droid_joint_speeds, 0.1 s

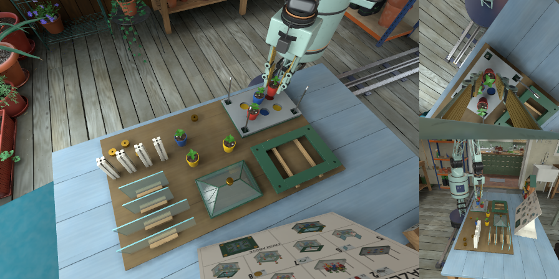R joints -14 35 127 0 18 10, 605 146 108, 0 0 -100, -8 100 0, 41. Torso joints 167. Base. Camera 1188 348 680, -38 -34 -86, -66 75 -1

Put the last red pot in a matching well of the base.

[-0.01, 0.09, 0.02, 0.00, -0.12, 0.01, 0.78, 0.000, 0.000, 0.000, 0.00]
